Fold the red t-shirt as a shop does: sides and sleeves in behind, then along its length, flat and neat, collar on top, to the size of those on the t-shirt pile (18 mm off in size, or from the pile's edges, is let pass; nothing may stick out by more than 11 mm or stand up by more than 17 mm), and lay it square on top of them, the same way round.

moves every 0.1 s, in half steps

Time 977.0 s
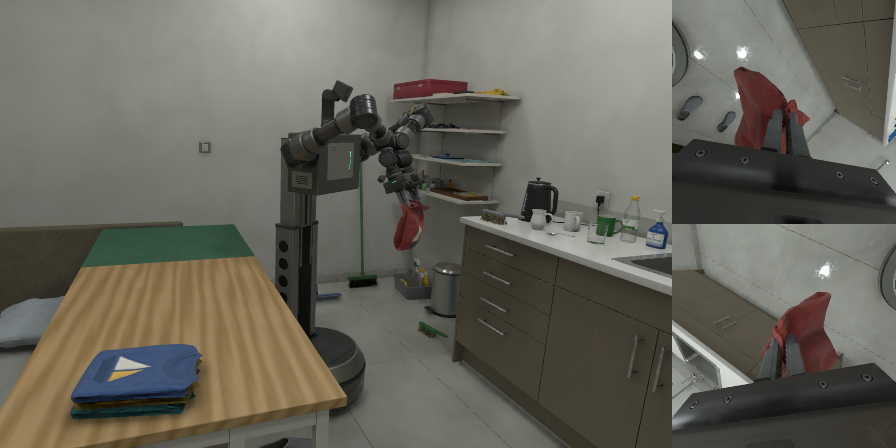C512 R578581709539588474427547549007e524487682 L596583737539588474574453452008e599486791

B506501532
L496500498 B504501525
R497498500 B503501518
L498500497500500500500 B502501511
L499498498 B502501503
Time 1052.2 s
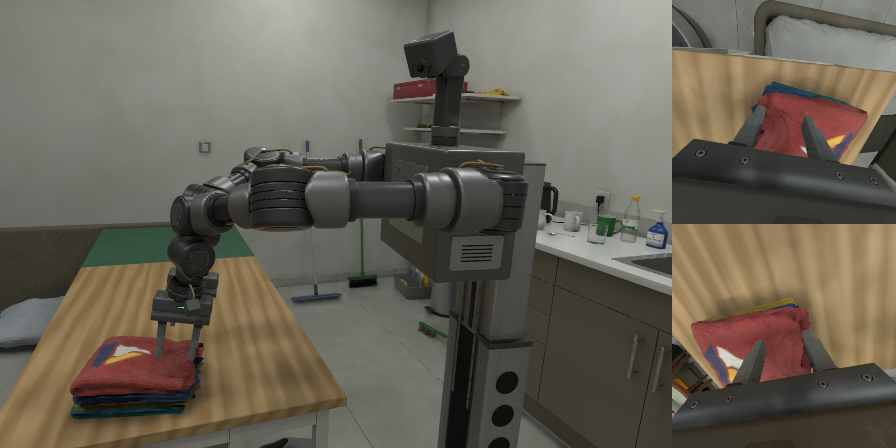C512 R414619496484599496596516522052e451531550 L421618458483598496404483478052e478531427

R484478509500500503500 L506482498500500500500
R490488507500500503500 L503490498
hold
hold
hold
R489500495498500504497 L490500500499500506497
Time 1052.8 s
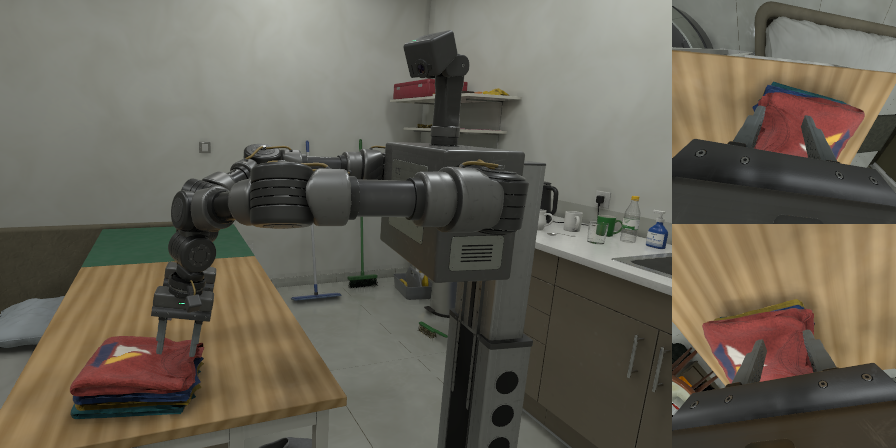C512 R412617497483598496596518522052e450529551 L421617458483598496404483478052e478529425

R480498493499500508495 L479498498499500508495
R472498488498500511500 L469498495497500512496
R465498486498500514495 L462498495498500514495
R459500485496500518500 L458500493496500515495
R455498483496500518495 L455500493496500518495
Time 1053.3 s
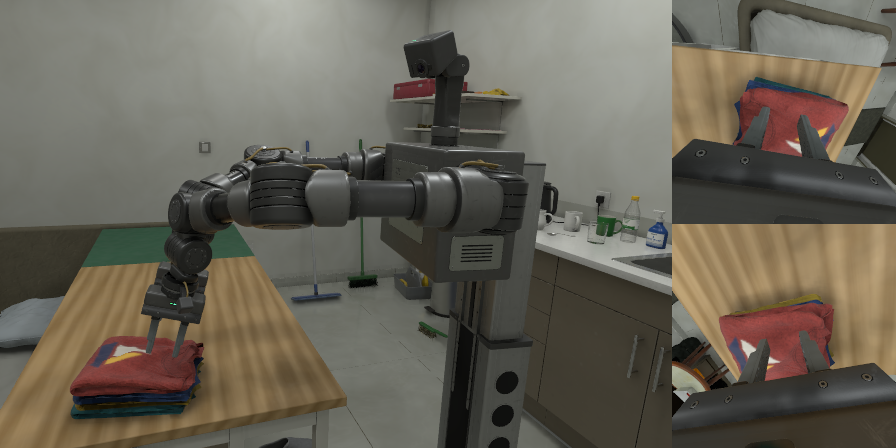C512 R405616494473596494594528522042e451530549 L414616457473596494406473478040e478530427

R453498483496500518500 L451498494494500519495
R451498481495500521495 L448498493495500521495
R451498481495500521500e503504488 L448496493495500521495e497502512
R451498481495500521495e504504485 L447498492495500521495
R451496481495500521500 L448496493495500521495
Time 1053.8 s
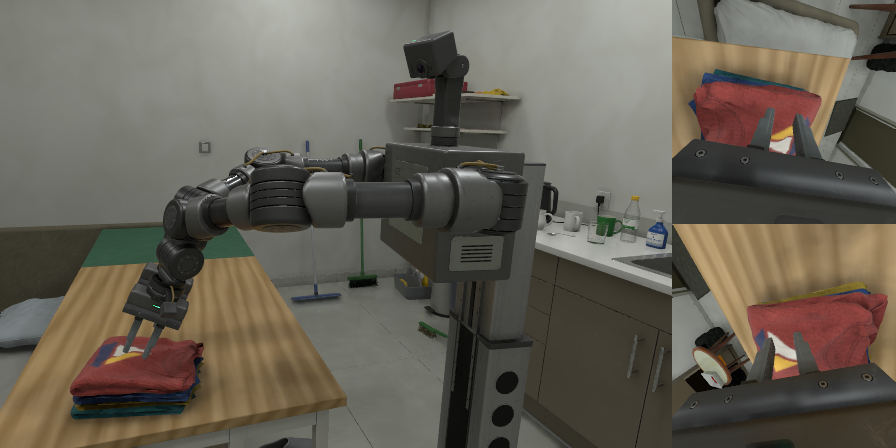C512 R393616490457590490588544520027e452532545 L400616455457590490412456480027e477532430

R454496484494500519495 L452498493496500518495
R459496485495500516500 L456496495497500517495
R462498485496500515495 L459496495496500515495
R468498486498500514500 L466496495496500515495
R473496490498500511497 L475498496497500512497
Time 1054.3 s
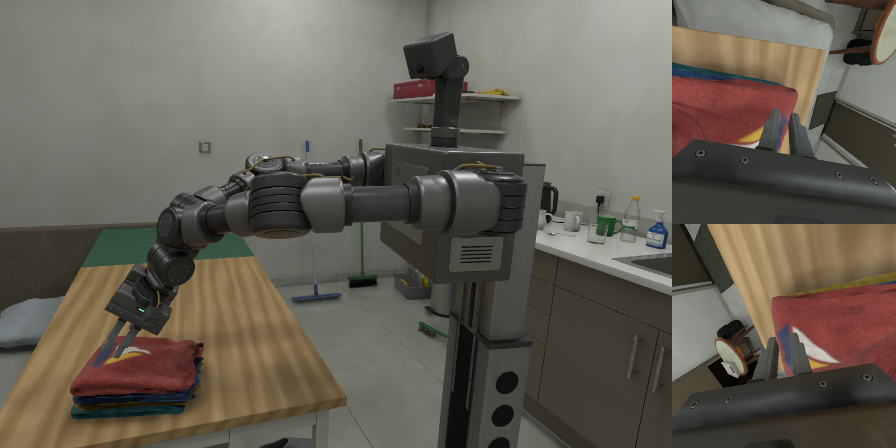C512 R382616486445583488581556518017e453535541 L389615454445583487420443482015e477535433

R485498493498500507500 L486500498
hold
L498498501
hold
hold
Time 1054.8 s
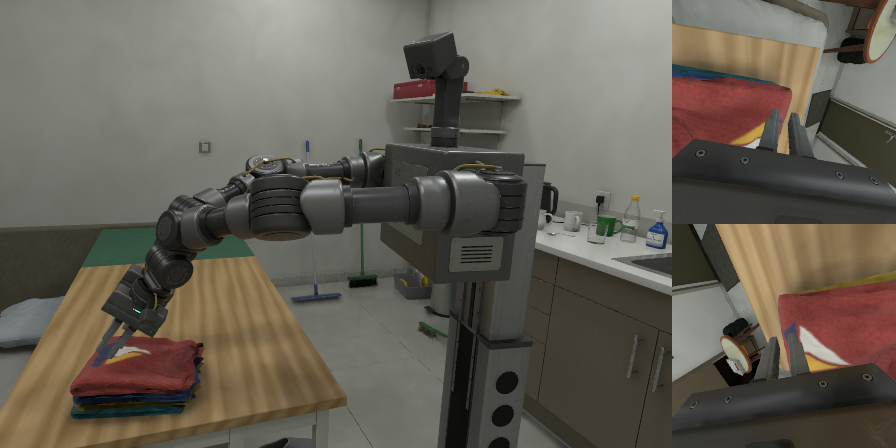C512 R380615485443581487579559518014e454536541 L388615454443581486421441482014e477536434

hold
Le503518490
Le506534481
Le507542480
Le507542485
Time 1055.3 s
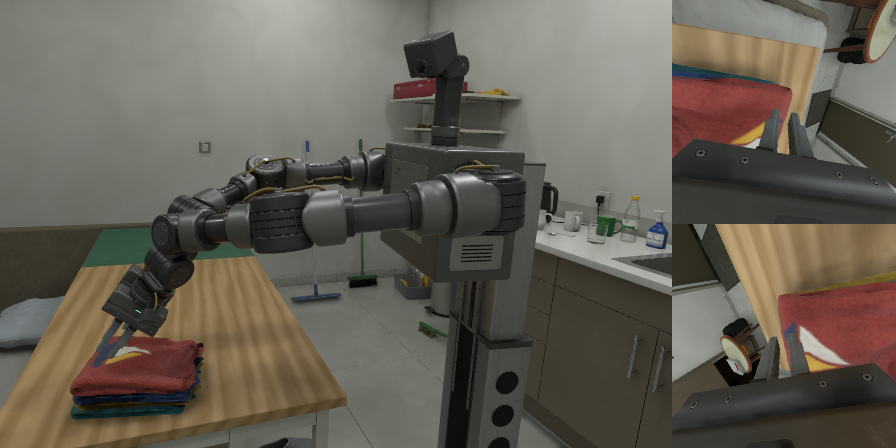C512 R380615485443581487579559518014e454536541 L388615453443581487421441482014e478541431

L500500500e510544483
Le509542486
Le510542490
Le511548492
L502502499500500500500e513552491
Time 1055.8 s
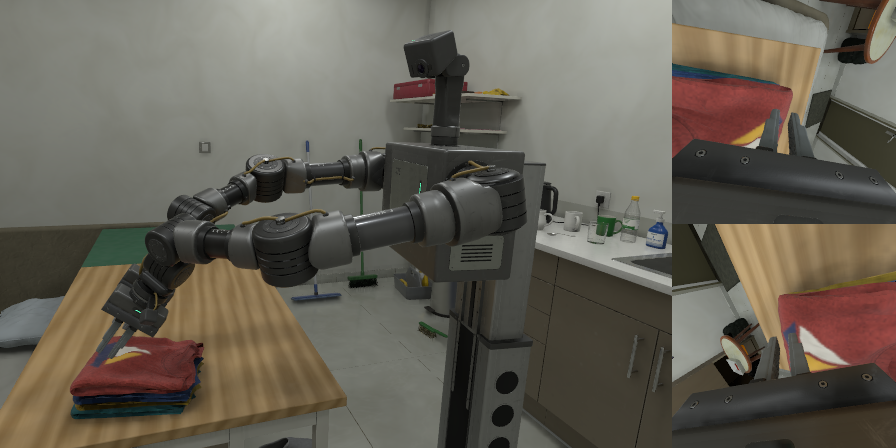C512 R380615485443581487579559518014e454536541 L388615454443581486421441482014e480552429

Le512544493
Le513546498
Le514546502
Le515546504
Le516548505
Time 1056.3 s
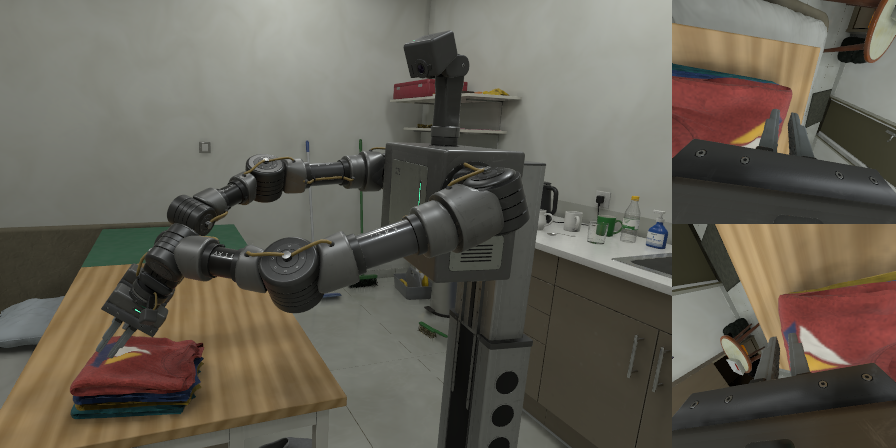C512 R380615485443581487579559518014e454536541 L388615454443581487421441482014e483563429

L500500500e518548507
Le518548511
Le518544514
R496502501501500502500 L494502502
R489504498500500503500 L485504503500500503500
